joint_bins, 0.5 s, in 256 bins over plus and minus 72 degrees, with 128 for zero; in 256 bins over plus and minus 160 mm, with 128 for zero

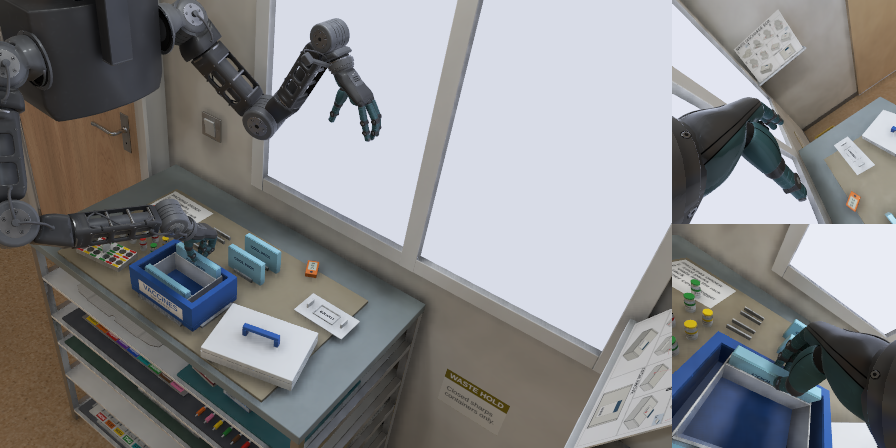R joints 34 27 -84 99 53 -45 -22, 295 61 120, -5 0 -100, 0 100 0, 13, tips 15 31 124, 25 58 126, 7 60 125, -10 43 56. L joints 37 18 7 114 19 -115 1, 546 342 525, 0 0 -100, -100 0 0, 96, tips 15 12 123, 21 -106 124, 4 -106 125, -13 -107 122. Torso joints 680. Base. Camera 1332 -798 1270, -45 66 -60, 77 63 11

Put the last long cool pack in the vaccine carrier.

127 128 128 126 128 129 127 0 128 128 128 128 128 128 128 128 128 128 128 128 128 128 128 128 128 128 128 255 128 128 128 128 128 128 128 128 128 128 128 128 128 128 128 128
